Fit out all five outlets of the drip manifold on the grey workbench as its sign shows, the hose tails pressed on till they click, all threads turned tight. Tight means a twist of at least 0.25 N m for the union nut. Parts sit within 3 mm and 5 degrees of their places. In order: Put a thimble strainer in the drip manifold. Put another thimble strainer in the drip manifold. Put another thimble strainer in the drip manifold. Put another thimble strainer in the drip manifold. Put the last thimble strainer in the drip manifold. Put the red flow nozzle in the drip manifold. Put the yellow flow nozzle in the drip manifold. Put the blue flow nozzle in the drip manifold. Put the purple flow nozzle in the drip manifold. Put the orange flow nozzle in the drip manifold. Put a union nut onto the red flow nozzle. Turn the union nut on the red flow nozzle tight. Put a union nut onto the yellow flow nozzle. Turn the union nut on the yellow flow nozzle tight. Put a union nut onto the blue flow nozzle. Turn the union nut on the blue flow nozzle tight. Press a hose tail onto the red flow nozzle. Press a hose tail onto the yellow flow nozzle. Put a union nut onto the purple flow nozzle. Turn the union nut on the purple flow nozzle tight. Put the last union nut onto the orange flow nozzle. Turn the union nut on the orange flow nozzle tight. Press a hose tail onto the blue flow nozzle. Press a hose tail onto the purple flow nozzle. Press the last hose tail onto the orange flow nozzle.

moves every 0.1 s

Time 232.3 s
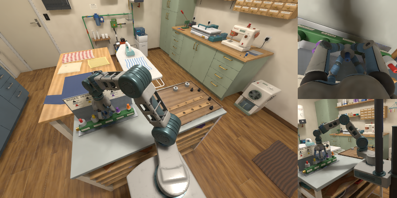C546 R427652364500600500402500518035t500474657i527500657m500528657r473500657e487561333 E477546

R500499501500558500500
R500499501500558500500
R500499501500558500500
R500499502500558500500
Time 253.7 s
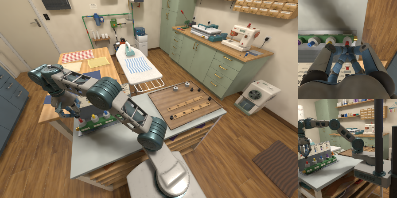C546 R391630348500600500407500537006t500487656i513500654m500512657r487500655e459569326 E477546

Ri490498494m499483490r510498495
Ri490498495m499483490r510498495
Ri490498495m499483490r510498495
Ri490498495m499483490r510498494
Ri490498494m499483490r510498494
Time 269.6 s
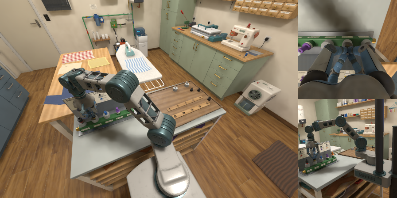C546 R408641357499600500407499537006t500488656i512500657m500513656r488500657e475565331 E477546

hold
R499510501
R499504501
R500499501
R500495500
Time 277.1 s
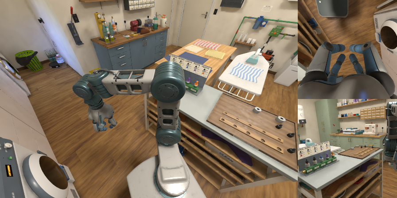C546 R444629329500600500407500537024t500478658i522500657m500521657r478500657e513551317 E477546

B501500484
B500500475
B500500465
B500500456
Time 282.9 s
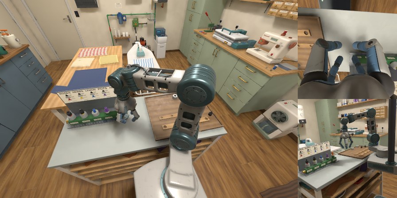C546 R472631345500600500415500553052t500464658i535500657m500535657r465500657e535550313 E487546

R543508531
R544508532
R544508532
R544508532
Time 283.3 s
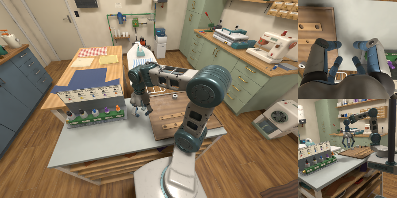C546 R490635358500600499415500553054t500463658i536500657m500536657r464500657e542550312 E487546

R543507532
R543507532
R544507532
R544508532
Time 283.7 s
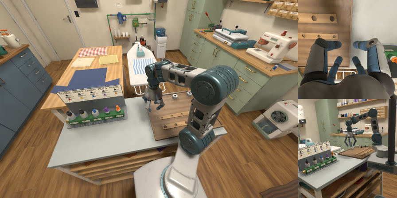C546 R508638371500600499415500553054t500463658i536500657m500536657r464500657e546551314 E487546

R544508532
R543508532501501500500
R543507532
R544507532
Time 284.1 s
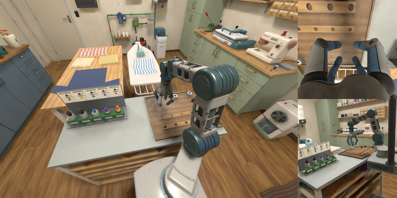C546 R524641383499600500416500554054t500463658i536500657m500536657r464500657e550552320 E487546

R544507532500501499500
R544508532
R543508532
R543508532e515514524
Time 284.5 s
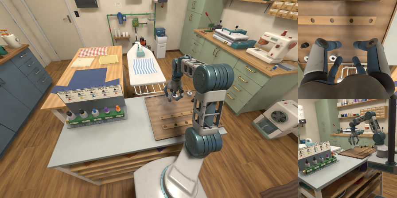C546 R545644398500600499416501554054t500463658i536500657m500536657r464500657e554556331 E487546

R543508532
R544508532
R543507533
R543507533
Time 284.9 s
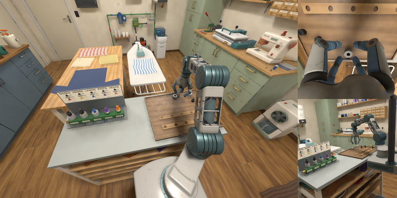C546 R562647409500600499416501554054t500463658i536500657m500536657r464500657e560564342 E487546

R543508532501501500500
R543508532
R542508532
R536507528
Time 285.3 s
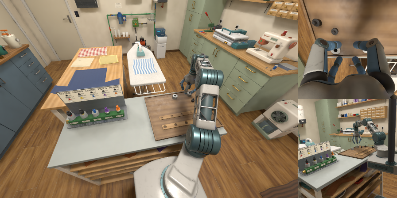C546 R582651424499600499416500555054t500463658i536500657m500536657r464500657e567577355 E487546

R528505523
R519503516501501499500
R511502510
R505501505
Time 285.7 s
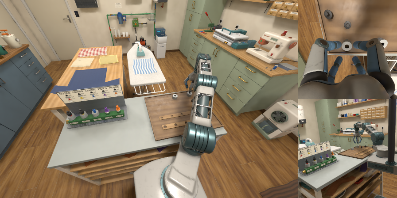C546 R591653431500600499417500556054t500463658i536500657m500536657r464500657e570588363 E487546

hold
hold
hold
R500500500
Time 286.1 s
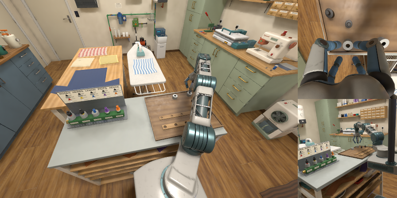C546 R592653432500600500417500556054t500463658i536500657m500536657r464500657e570589363 E487546

hold
hold
R499511500
R498522501
R499530501
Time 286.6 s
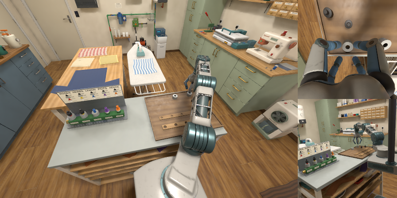C546 R592657432500600499417500556054t500463658i536500657m500536657r464500657e570590363 E487546

R500530501t500501500i499500500m500499500r501500500
R500523500t500505498i493500498m500493498r507500498
R499513500t500501500i499500500m500499500r501500500
R499505500t500506498i491500497m500491497r509500497
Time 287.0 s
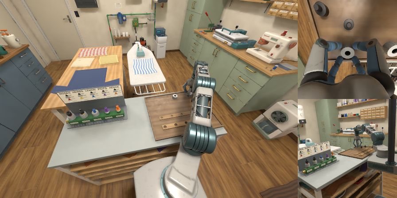C546 R591667432500600499417500556048t500466657i533500657m500533657r467500656e571592364 E487546

R500501500t500499501i502500501m500502501r498500501
Ri502500501
Rt500503501i499500502m500499502r501500502
hold
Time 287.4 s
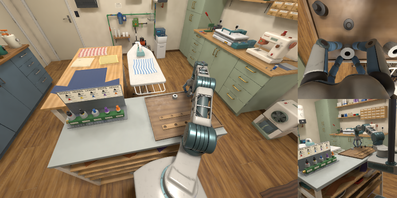C546 R591667432500600500417500556048t500466657i533500657m500533657r467500657e571592364 E487546

Rt500505500i495500500m500495500r504500500
Rt500505500i495500500m500495500r505500500
Rt500505500i494500500m500494500r505500500
Rt500501500i499500500m500499500r501500500
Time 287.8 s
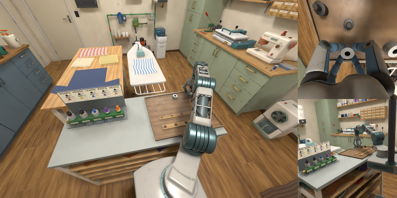C546 R591667432500600500417500556038t500472658i529500658m500529658r471500658e571592364 E487546

Rt500506497i491500496m500490496r509500496
Rt500511494i482500491m500482491r518500491
Rt500516492i476500488m500476488r523500488
R500500500t500515493r522500489
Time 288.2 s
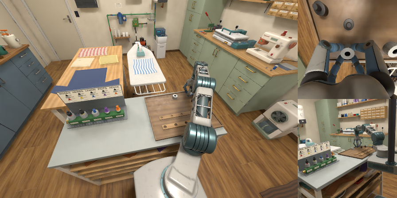C546 R591667432500600500417500556035t500473657i527500657m500527657r473500657e571592364 E487546

Rt500514494i478500489
Rr521500490
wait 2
R500489500
R499477500
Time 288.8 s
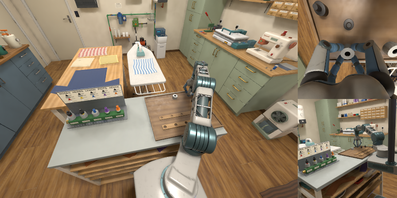C546 R591667432500600500417500556035t500473657i527500657m500527657r473500657e571591364 E487546

R493465497
R485461493e494479490
R471466487e489469483
R460476481e484464477
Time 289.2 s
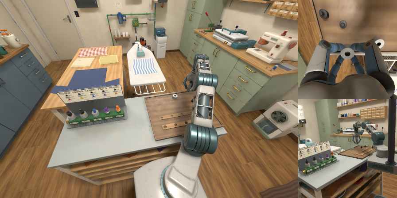C546 R585652429500600500417500556035t500473657i527500657m500527657r473500657e568582359 E487546

R451484478500496500500e480465475
R449489477500493500500
R449491476499491500500
R449491476499490501500
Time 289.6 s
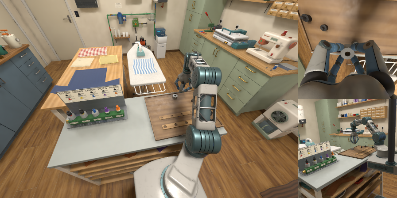C546 R565646420501600500413501549035t500473657i527500657m500527657r473500657e559569349 E487546

R449491477499489501500
R449491477499489501500
R449491477499489500500
R449491477500490500500
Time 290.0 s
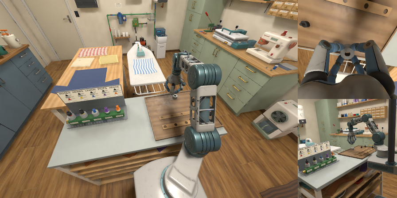C546 R546643412500600500407500536035t500473657i527500657m500527657r473500657e551561340 E487546

R449491477500490500500
R449491477499489501500
R449491477499489501500
R449491477499490500500
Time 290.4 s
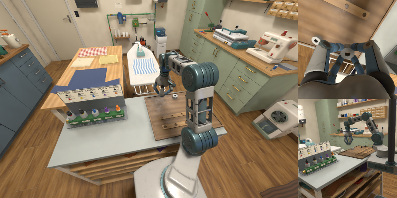C546 R522639401500600500402500520035t500473657i527500657m500527657r473500657e544557334 E487546

R449491477500490500500e485497491
R449492477500489500500
R450491477499489501500
R449491477499490501500
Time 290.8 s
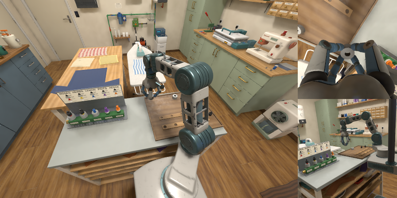C546 R500635391500600500400500505035t500473657i527500657m500527657r473500657e536556330 E487546

R448492479500490500500
R448494480500490500500
R446495482499489500500
R446496484499489500500
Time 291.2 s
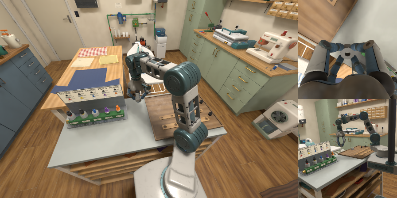C546 R478632383501600500401501490035t500473657i527500657m500527657r473500657e526556330 E487546

R446497486500490501500
R445499487500490501500
R445500489500489501500
R444500490500489500500
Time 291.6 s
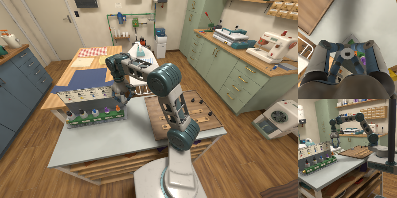C546 R458631378500600500403500477035t500473657i527500657m500527657r473500657e511559332 E487546

R444500491500491500500
R446500491500492500500
R453501492
R463500493t500513495m500477488e471514502
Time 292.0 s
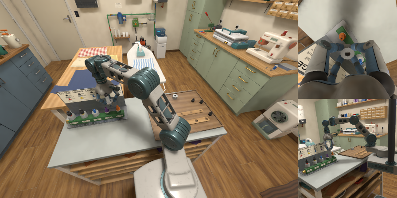C546 R433632374501600499407501464035t500473657i527500657m500527657r473500657e493565334 E487546

R475500495501500501500
R485500497
R493500499
R497499500
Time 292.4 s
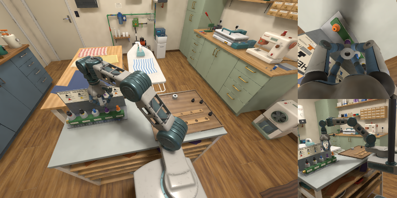C546 R426632372500600500407500464035t500473657i527500657m500527657r473500657e487568335 E487546

hold
R500500500
hold
hold
hold
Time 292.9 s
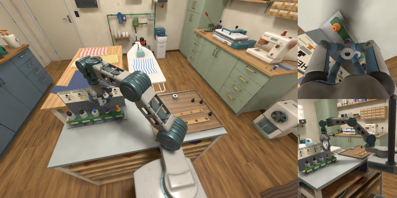C546 R425632372500600500407500464035t500473657i527500657m500527657r473500657e487568334 E487546

R500507499
R501515499
R501525499
R500531500
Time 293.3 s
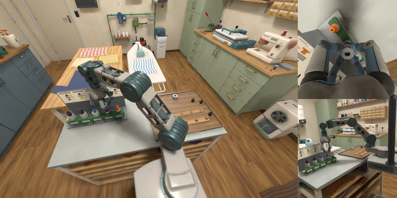C546 R425637372500600500407500464035t500473657i527500657m500527657r473500657e487569335 E487546

R500532500
R500527500
R501520500
R501513500
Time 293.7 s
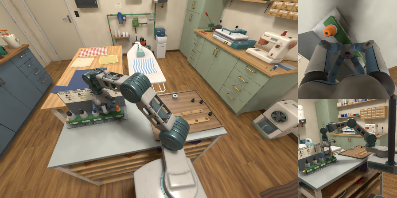C546 R426650372500600500407500464035t500473657i527500657m500527657r473500657e486571336 E487546

R500507499
R499504499
hold
hold
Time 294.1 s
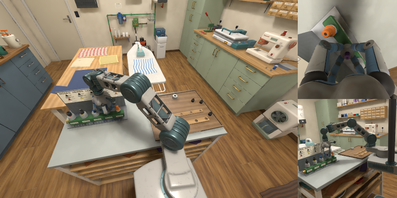C546 R425651372500600500407500464035t500473657i527500657m500527657r473500657e486571336 E487546

R500495500
R501483500
R501470500
R501456500t500514493m500477489r522500489
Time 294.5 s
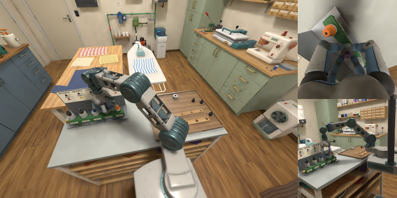C546 R426648371501600499407501464035t500474657i527500657m500527657r473500657e487571335 E487546

R502454500
R500470500
R499482500
R500487500
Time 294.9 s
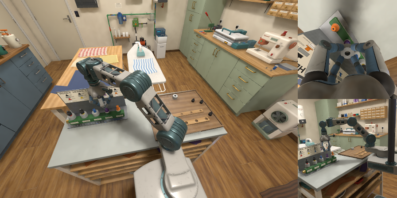C546 R425633372500600500407500464034t500474656i526500657m500527657r473500657e487568334 E487546

R500493500
hold
hold
hold
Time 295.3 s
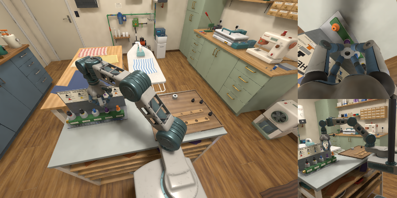C546 R425631372500600500407500464034t500474656i526500657m500527657r473500657e486568334 E487546

hold
hold
hold
R501506500
R501514500
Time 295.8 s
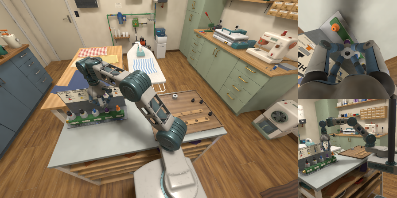C546 R425632372500600500407500464034t500474656i526500657m500527657r473500657e487568334 E487546

R501524501
R500529501e501509504
R500530500
R501527500
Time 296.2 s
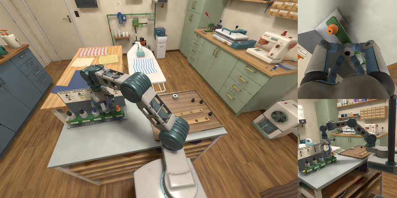C546 R425645372500600500407500464034t500474656i526500657m500527657r473500657e487570335 E487546

R500519500
R500512499
R500511500
R500505500
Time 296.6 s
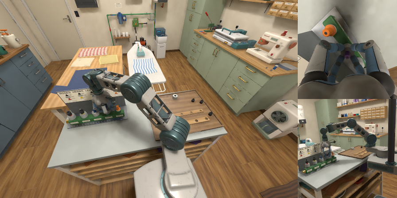C546 R426650372500600500407500464034t500474656i526500656m500527657r473500657e487572336 E487546

R501501500t500513495
hold
hold
R501501500500523500500
R501501500500545500500
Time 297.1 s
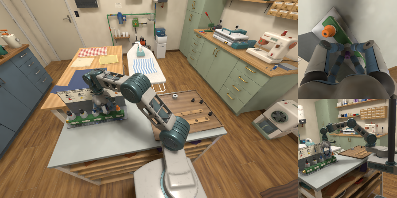C546 R425650372500600500406500467034t500474656i526500656m500527657r473500657e486572336 E487546

R501501500500556500500
R501501500500557499500
R501501500500557499500
R501501500500557500500
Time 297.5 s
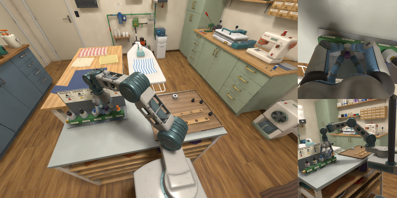C546 R425650372500600500409500542034t500474656i526500656m500527657r473500657e485570335 E487546

R501501500500558500500
R501501500500558500500e500500500
R501501500500557499500
R501501500500557499500
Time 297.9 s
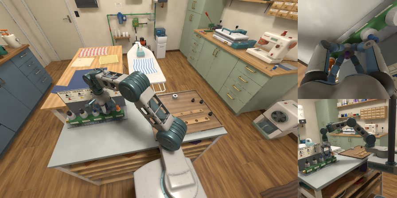C546 R425650372500600500479500598034t500474656i526500656m500527657r473500657e485569335 E487546

R501501500500557500500
R501501500500557500500
R502501500500557499500
R501501500500558499500t500509497i484500493m500483493r516500493
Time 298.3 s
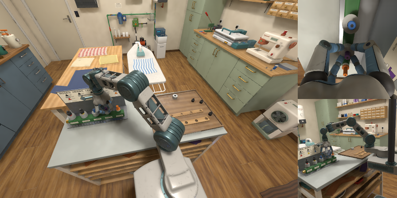C546 R425650372500600500556500583034t500474656i526500656m500527657r473500657e484568334 E487546

R502501500500558499500t500503499i494500498m500494498r506500498
R502501500500553500500t500499500i501500500m500501500r499500500e500499500
R502501500500534500500t500497500i503500500m500503500r497500500
R502501500500510500500t500496500i504500500m500504500r496500500
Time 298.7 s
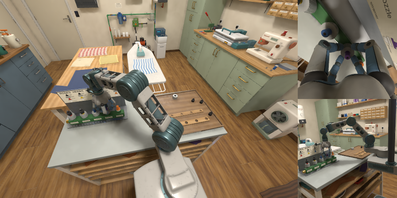C546 R425650372500600500596500528038t500472657i529500657m500529657r471500657e484567334 E487546

R501501500500480499500
R500500500500457499500
R500499500500445500500
R500499500499442500500
